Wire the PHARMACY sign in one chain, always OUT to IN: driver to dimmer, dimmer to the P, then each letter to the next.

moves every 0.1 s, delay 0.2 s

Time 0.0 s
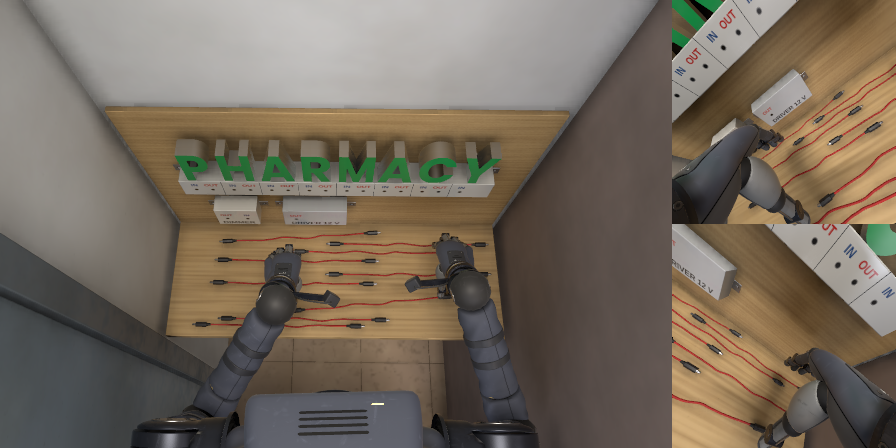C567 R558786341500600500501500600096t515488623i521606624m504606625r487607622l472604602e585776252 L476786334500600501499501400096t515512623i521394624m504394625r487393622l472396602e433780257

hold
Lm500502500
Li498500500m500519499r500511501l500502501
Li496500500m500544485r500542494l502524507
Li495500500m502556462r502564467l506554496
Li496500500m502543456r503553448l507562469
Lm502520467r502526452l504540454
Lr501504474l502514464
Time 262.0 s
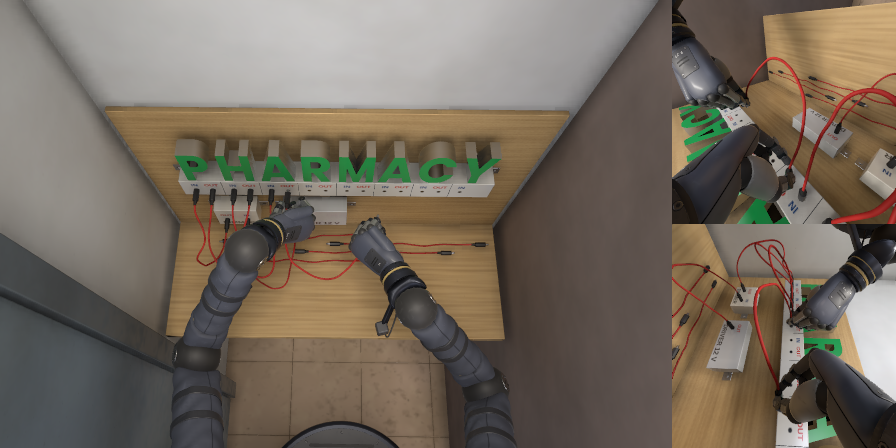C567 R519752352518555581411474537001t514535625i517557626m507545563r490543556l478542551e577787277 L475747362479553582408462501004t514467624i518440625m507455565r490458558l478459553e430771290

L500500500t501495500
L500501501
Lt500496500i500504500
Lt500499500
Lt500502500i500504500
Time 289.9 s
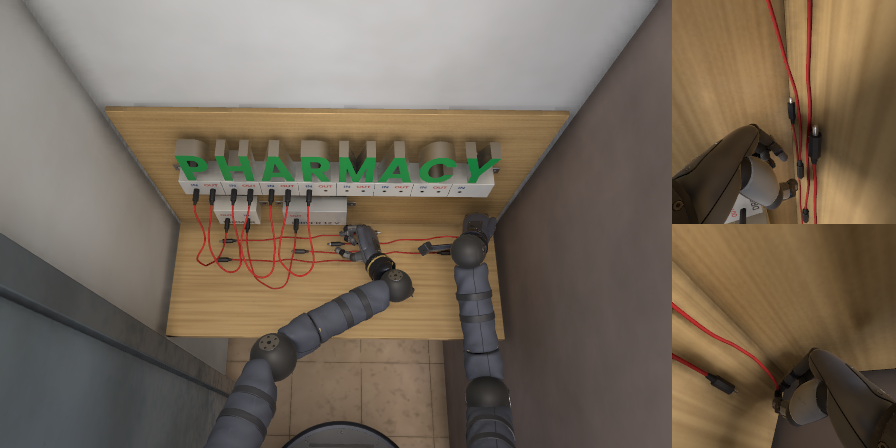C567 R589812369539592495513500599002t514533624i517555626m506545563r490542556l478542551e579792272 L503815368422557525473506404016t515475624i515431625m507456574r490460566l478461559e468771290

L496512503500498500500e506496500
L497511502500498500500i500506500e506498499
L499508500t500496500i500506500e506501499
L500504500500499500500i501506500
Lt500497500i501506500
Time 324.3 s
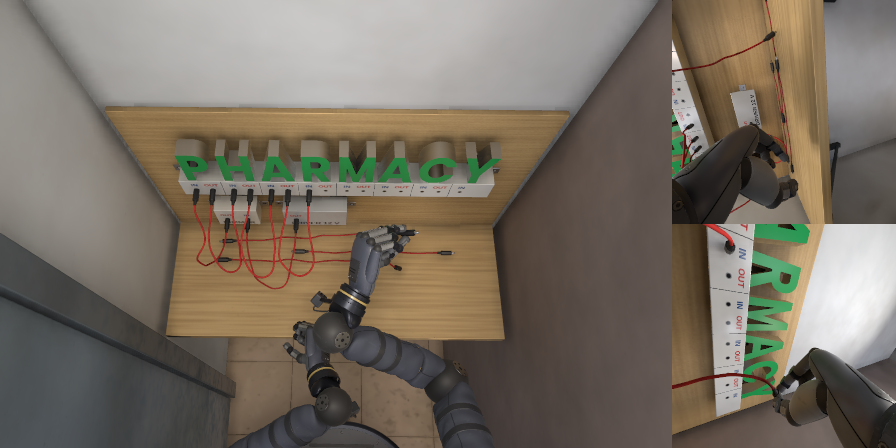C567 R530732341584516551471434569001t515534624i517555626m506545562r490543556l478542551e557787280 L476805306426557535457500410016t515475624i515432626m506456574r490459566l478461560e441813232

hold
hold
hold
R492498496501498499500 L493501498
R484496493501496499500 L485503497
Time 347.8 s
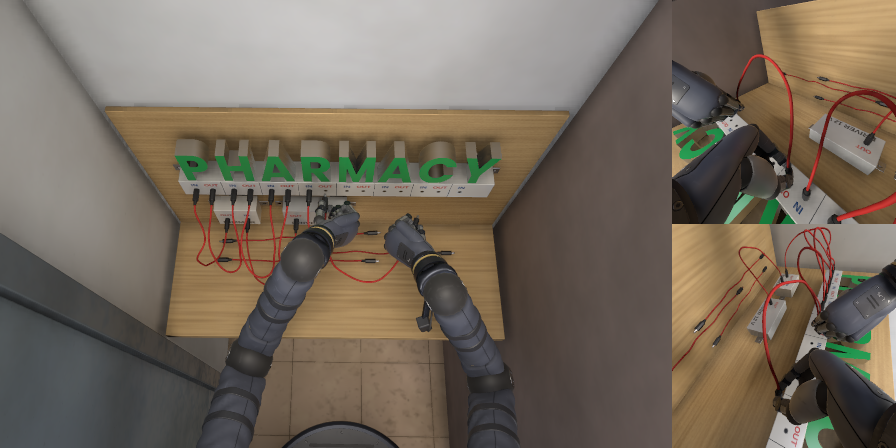C567 R539752352536557574408509538001t514535624i517558626m507545563r490543556l478542551e579783280 L495747361476543587412453499001t510466625i516445627m507456567r490459560l479459554e453775290

R500500499 L500500504e489495504
L499500505e490494504
L499500504e492495503
L499500503t503490497i502510496e495497502
Lt502489497i502511496r500499499
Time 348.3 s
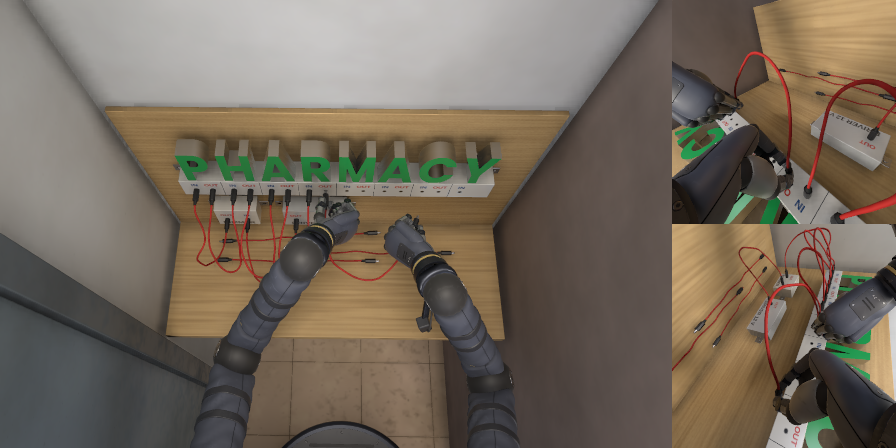C567 R539752352536557574408509538001t514535624i517558626m507545563r490543556l478542551e579783280 L495747363477541588412453499000t510466625i516445627m507456567r490459560l479459554e448773291

Lt501488497i502512496m500499499r500499498l500500499
Lt501486496i502512496m500499498
Lt501485496i502514495m500500497r500499497l500499498
L499501503m500500497e497498501
L500502504e493496502
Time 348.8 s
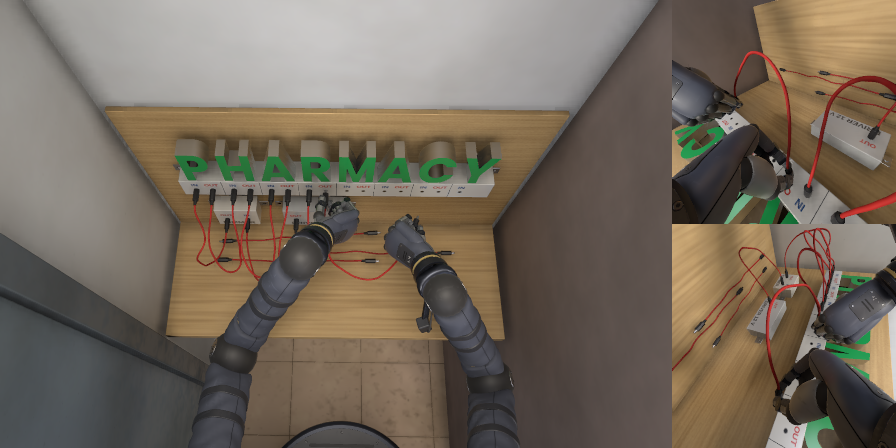C567 R539752352536557574408509538001t514535624i517558626m507545563r490543556l478542551e579783280 L495747363477541588412453499000t509466625i517446626m507455565r490458558l478459553e448773291

L500502505m500499499l500500499e492495502
L499502506e492495502
L499502507e492495503
L499502507e493495503
Le495496502
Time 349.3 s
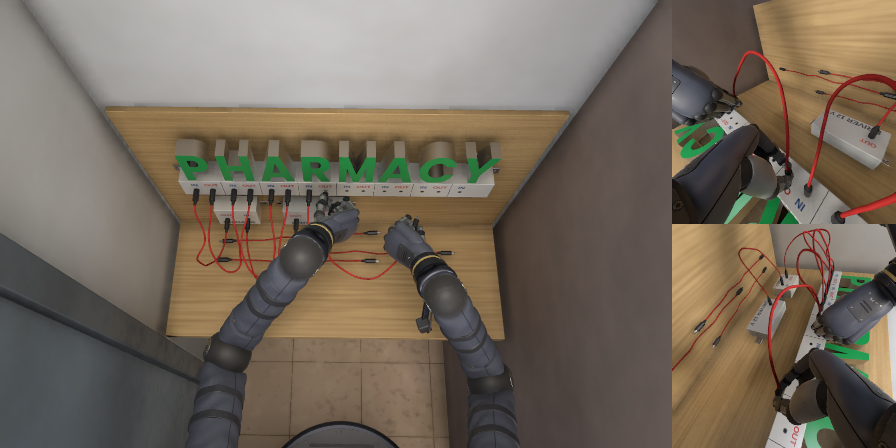C567 R539752351536557574408509538001t514535624i517558626m507545563r490543556l478542551e579783280 L495747364477541588412453498000t507466625i516447626m507455563r490457556l478458551e444771292

hold
hold
hold
L499501504t502493498i501506498
L499501502t500499500i500499500e494496501
L500501501t500502500i500498500e491494502
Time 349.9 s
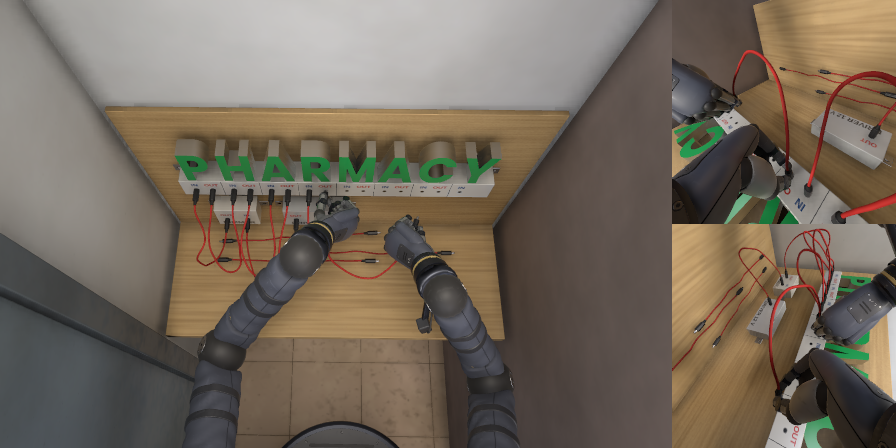C567 R539752351536557574408509538001t514535624i517558626m507545563r490543556l478542551e579783280 L495747364477541588412453499000t506466625i516447626m507455563r490457556l478458551e443770293

L500500500t500503500i499497500e492495502
Lt501504500i500497500e496497501
Lt503507500i499491500m500500502r500501502l500501501
L500499498498499500500t506504500i499491500m500502506r500502504l501503503
L500500496496499500500t506501500m500501504r500501503l501502505e497492504
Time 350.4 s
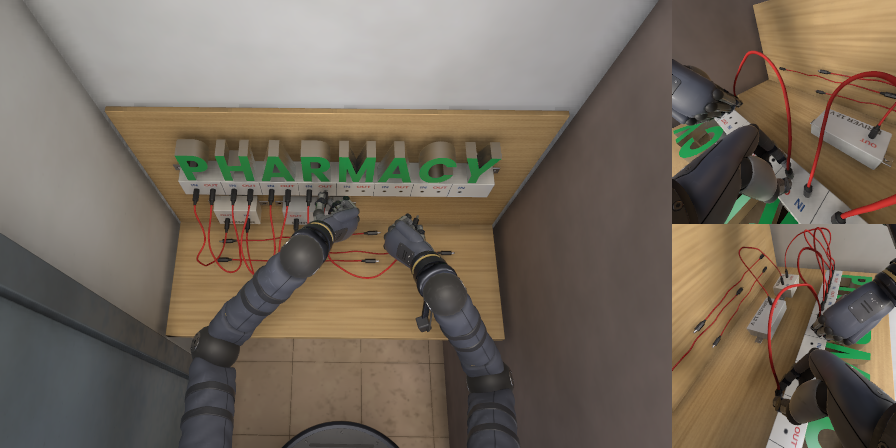C567 R539752352536557574408509538001t514535624i517558626m507545563r490543556l478542551e579783280 L495747364477541588412453499007t507471625i516443626m507455563r490457556l478459551e440768294

L500499495494498500500t505498500i499497500m500501507r500501506e495488505
L498499495493498500500t504498500l500500502e497488505
L499499495494498500500m499500505r500501505l500499503e498490504
L500500497496498500500e497492503
L500499499498499500500m500500502l500500503
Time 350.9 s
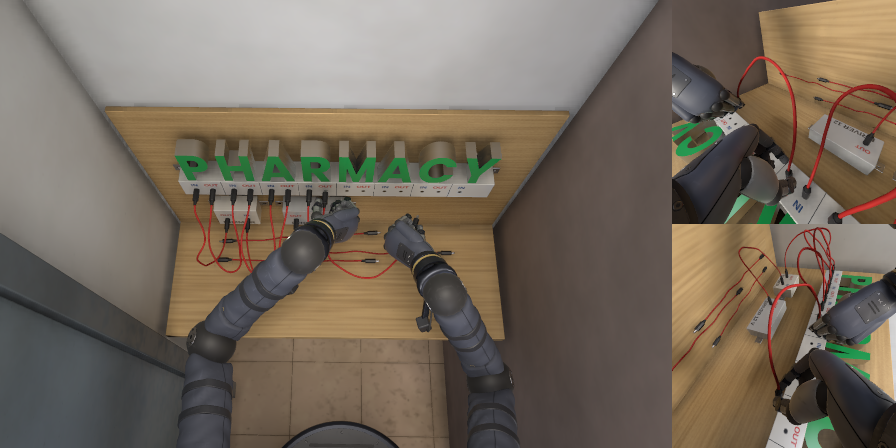C567 R539752352536557574408509538001t514535624i517558626m507545563r490543556l478542551e579783280 L495748362474550583412453500010t514471625i515436626m507456572r490459564l479461556e438763296

Lr500500501
Lm500500501
L500500499
hold
L499498500e496496501
L498496501e493493502
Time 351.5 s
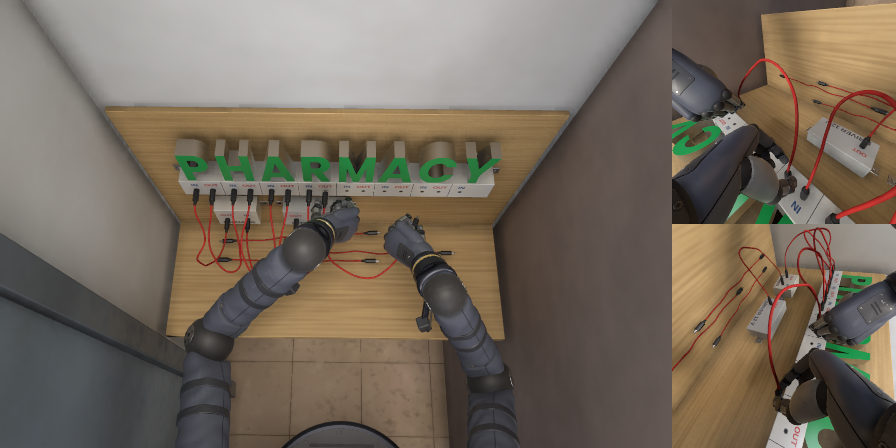C567 R539752352536557574408509538001t514535624i517558626m507545563r490543556l478542551e579783280 L495747361473551582412453500010t515471625i515436626m506457574r490460566l478461559e438762296

hold
L499499500
hold
hold
Lt500495500i501505500
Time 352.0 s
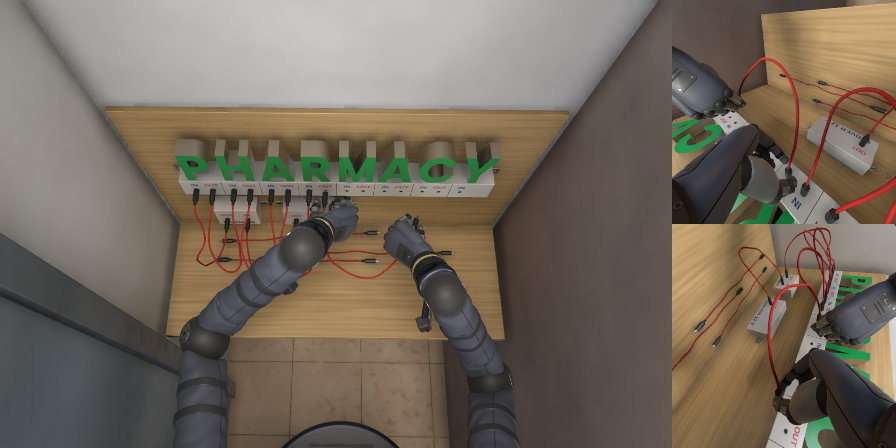C567 R539752352536557574408509538001t514535624i517558626m507545563r490543556l478542551e579783280 L494746361473551582412453500010t515471625i515436626m506456574r490460566l478461559e436760297

Lt500494500i501506500e497498500
Li501506500
L500499499t500495500i500506500e496496501
Lt500495500i500506500
Lt500495500i501507500
Lt500499499i501504499
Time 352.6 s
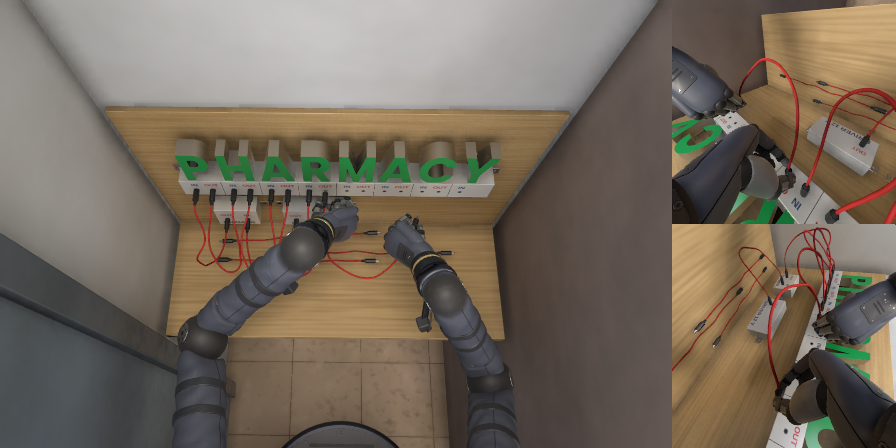C567 R539752352536557574408509538001t514535624i517558626m507545563r490543556l478542551e579783280 L494746361473551582412453501000t515464625i516443626m506456574r490460566l478461559e435758297

Lt501492497i502510496m500500499r500500499
Lt502482494i503518493m500500497r500500497l501500498
hold
Lt501486497i501510497m500500497r500500497l501499497
Lt501485496i501510496m500500497r500500497
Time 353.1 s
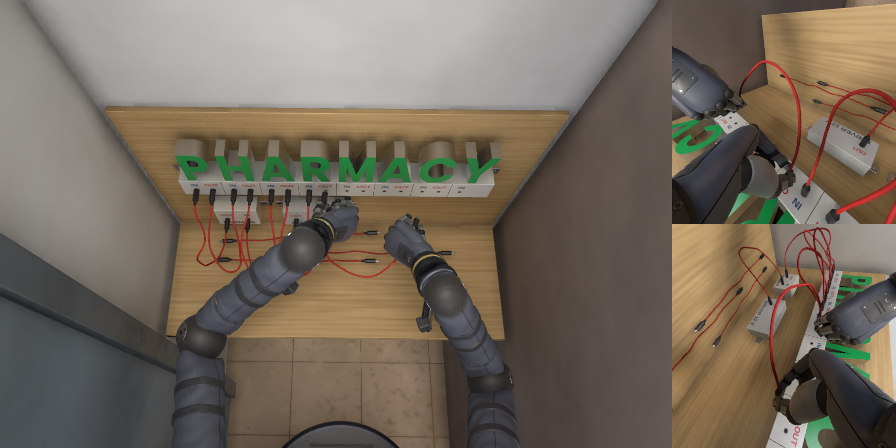C567 R539752352536557574408509538001t514535624i517558626m507545563r490543556l478542551e579783280 L494746361474551582412453501000t515465625i517449625m506456572r491460564l479461558e435758297

Lm500500497l500500498
L500500501m500500497r499500497l500500498
hold
L501501502i502514496m500500497r500500497l500499498
Rt500508497 L501502503t502484495i503516495m500500497r500499497l500499498e496497500
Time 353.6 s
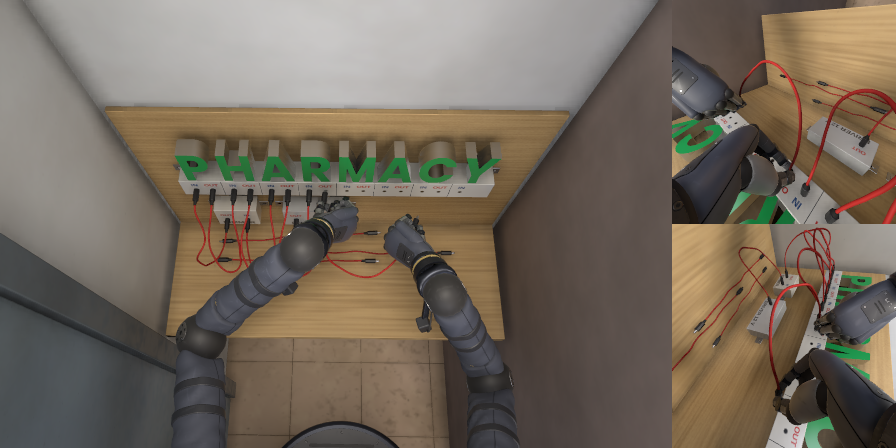C567 R539752352536557574408509538001t514535624i517558626m507545563r490543556l478542551e579783280 L494746361473551582412453501000t515463625i516446626m506456568r490460560l479460555e435758297

L500502505t502482494i503518493l500499498e496494501
L499502507t501480493i503519493m500499498l500499498
L499502507t501478492i502520491m500499498r500499499
L499502508t501477491i503522490
L499502508r500498499
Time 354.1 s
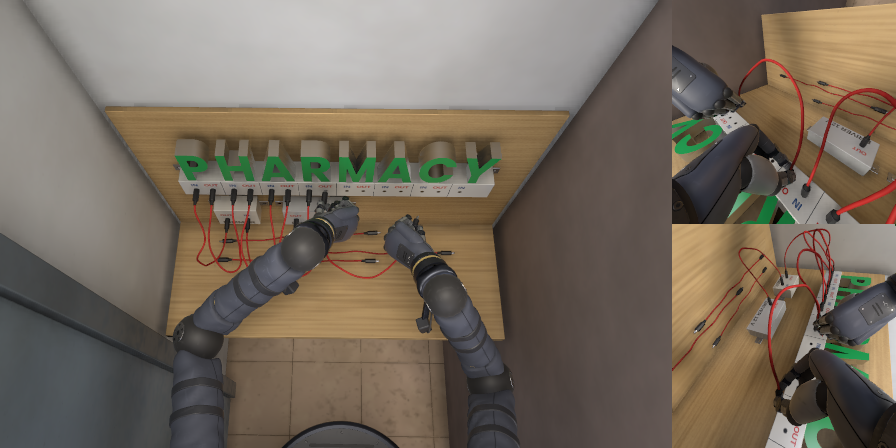C567 R539752351536557574408509538001t513536624i517558626m507545563r490543556l478542551e579783280 L494746361473551582412453501000t516463625i517447626m506456564r490459557l478458552e434757297

Lt501477491
hold
hold
L500503509
Rt502508498i500492497 L501504510
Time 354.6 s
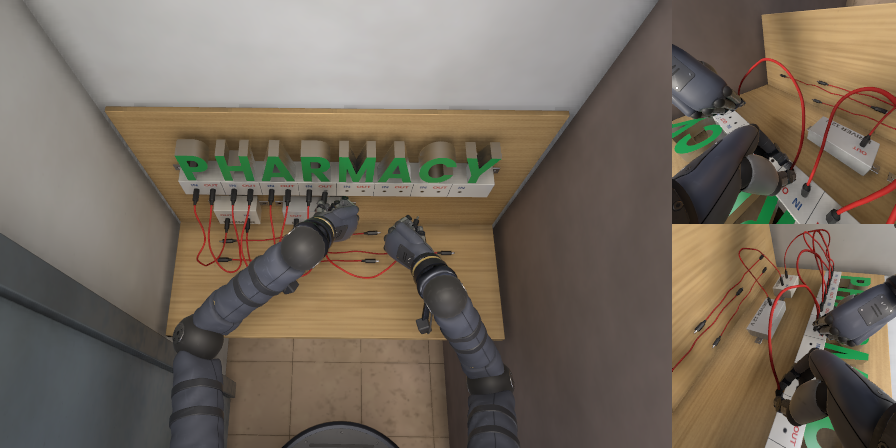C567 R539752351536557574408509538001t513536624i517558626m507545563r490543556l478542551e579783280 L494746362474551582412453501000t516463625i518448626m506455563r490457556l478458551e434757297

L500504511
L500504511
L499504512
hold
Lt500480493i502519492
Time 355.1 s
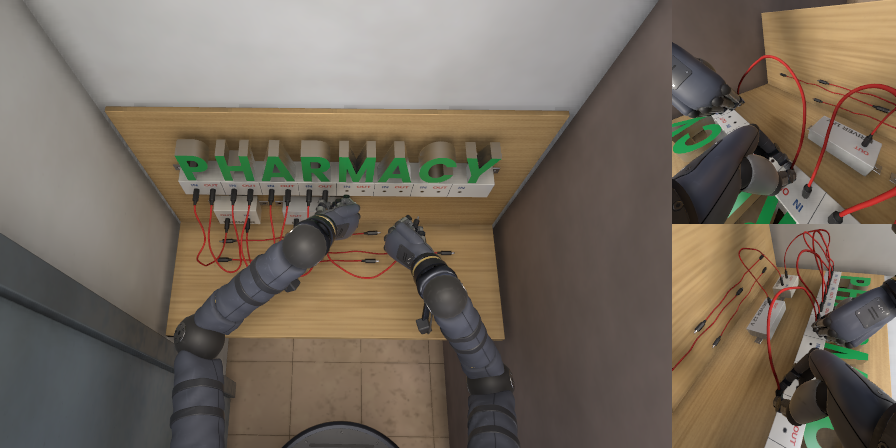C567 R539752351536557574408509538001t514535624i516558625m507545563r490543556l478542551e579783280 L495747363474551582412453501000t517462625i518447626m506455563r490457556l478458551e434757297

Lt500482494i502518493m500500501r499500501
Lt499486495i501513495l501501501
Lt499489496i502511496m500501503r500501503l501501502
L498503510
Lt499487497m500501504r500501503l500501503
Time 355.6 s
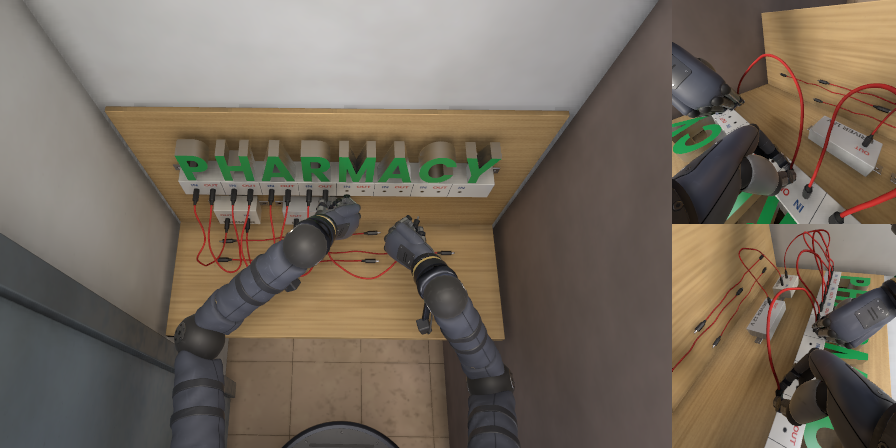C567 R539752351536557574408509538001t514535624i516558625m507545563r490543556l478542551e579783280 L495747363474551582412453501000t517464625i517449625m506456564r490457557l479459552e435757297

L498503507
L498502504t499486496
L498501502t499485496i502510497
L499501499
L499500498t500484495i502512496m500500499l501500499
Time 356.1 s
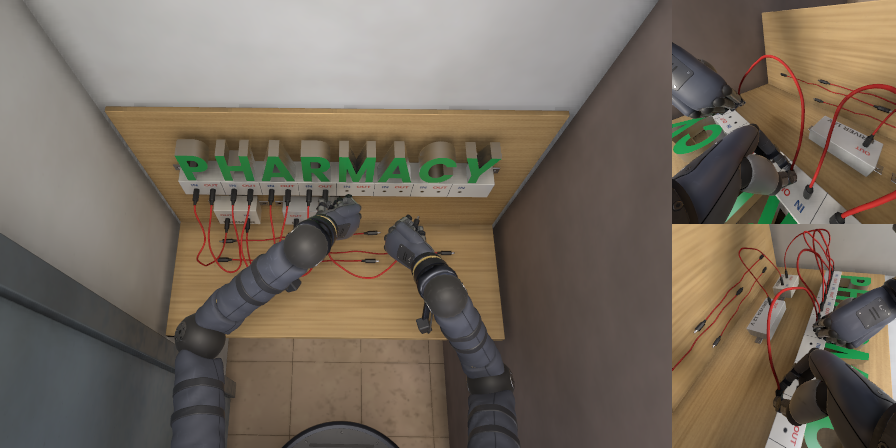C567 R539752352536557574408509538001t514535624i516558625m507545563r490543556l478542551e579783280 L495747363473551582412453500000t517464626i517449625m506457568r490458560l478460555e434757297

L500500498t500483495i502514495m500499498r500500498l501499498
Lt500487496i501511496m500500497
Lt499489497i500510497m500499498
Lt500488496i500511496
Lt500489497i501510497m500500501
